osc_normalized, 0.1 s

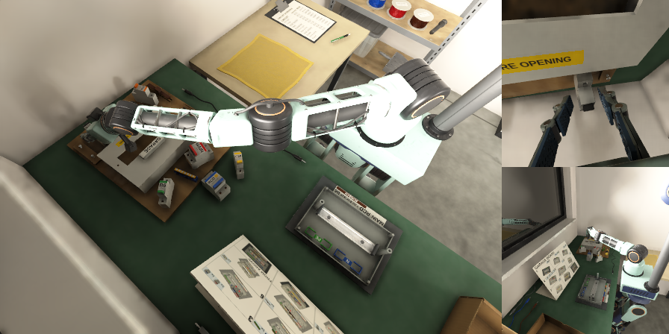R 568 -701 77, 23 -73 -64, 95 30 0, 50. Base. Camera 606 -60 755, -36 -23 -91, -63 77 6

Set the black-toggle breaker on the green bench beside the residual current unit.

[0.000, 0.000, 0.000, 0.000, 0.000, 0.000, 0.86, 0.000, 0.000, 0.000]
